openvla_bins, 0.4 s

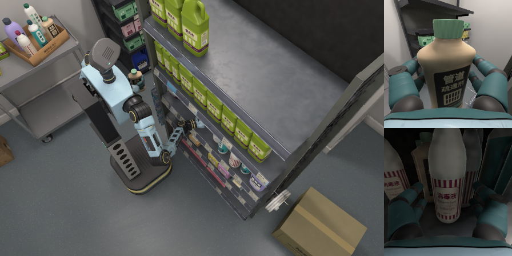R 149 -70 1806, 94 -30 13, 33 83 -46, 89, tips 18 -53 131, 19 53 131, -19 52 131, -19 -53 131. L -381 -344 1927, 11 -87 47, 99 9 -8, 79, tips 19 48 131, 19 -47 131, -19 -47 131, -19 47 131. Base. Camera 1655, -3 -48 -88

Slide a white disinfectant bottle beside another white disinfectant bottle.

149 122 131 128 128 128 205 128 128 128 128 128 128 128 128 128 128 128 128 128 128 128 128 128 128 146 128 128 128 128 128 128 128 128 128 128 128 128 128 128 128
